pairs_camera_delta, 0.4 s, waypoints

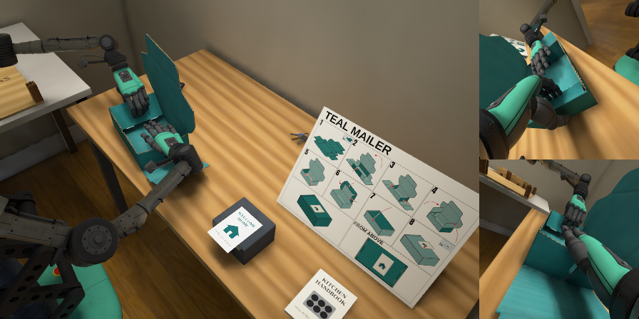R -257 -15 1163, -36 38 85, -40 -89 22, 28, tips 50 105 74, 26 143 96, 4 153 102, -17 142 101, -40 123 85. L -365 -168 1248, 3 73 69, -58 -55 61, 47, tips 15 -16 124, 21 -77 125, 4 -78 125, -12 -78 122, -28 -80 110. Base. Camera 848, 0 -69 -73

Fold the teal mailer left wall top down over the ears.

R: position x=-2 y=+7 z=+5 rotation rx=+0.4 ry=-0.1 rz=+0.4 grip=+1 thumb thumb_x=+2 thumb_y=+0 thumb_z=-1 index index_x=+0 index_y=+0 index_z=+0 middle middle_x=+0 middle_y=+0 middle_z=+0 ring ring_x=+0 ring_y=+3 ring_z=-3 little little_x=+0 little_y=-1 little_z=+1 | L: position x=+0 y=+1 z=+2 rotation rx=+0.2 ry=-0.2 rz=+0.3 grip=+1 index index_x=-1 index_y=-1 index_z=+0 middle middle_x=+0 middle_y=+1 middle_z=+1 ring ring_x=+0 ring_y=+0 ring_z=+0 little little_x=+1 little_y=+0 little_z=+0 | base forward=+0 left=+0 turn_left=+0.0
